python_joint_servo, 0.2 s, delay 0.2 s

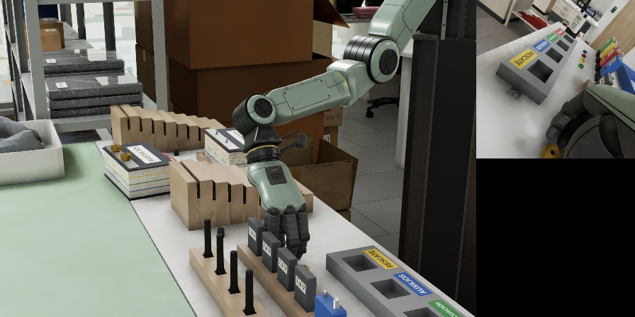R joints 23 38 46 36 -74 -78, 712 -137 23, 0 0 -100, 67 74 -1, 36, tips 20 29 149, 31 83 150, 8 84 150, -13 48 79. Torso joints 710. Base. Camera 1785 358 583, -83 -46 -31, -48 87 -1
arm.servo_j([0.402, 0.662, 0.802, 0.628, -1.289, -1.367])
arm.gripper.move(0.036)
arm.move_thumb(0.020, 0.029, 0.149)
arm.move_index(0.031, 0.083, 0.150)
arm.move_middle(0.008, 0.084, 0.150)
arm.move_ring(-0.013, 0.048, 0.079)
torso.move(0.710)
base.move(0.000, 0.000, 0.000)

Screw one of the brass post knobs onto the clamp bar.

arm.servo_j([0.402, 0.665, 0.784, 0.631, -1.275, -1.376])
arm.gripper.move(0.020)
arm.move_thumb(0.019, 0.037, 0.149)
arm.move_index(0.031, 0.074, 0.150)
arm.move_middle(0.008, 0.075, 0.150)
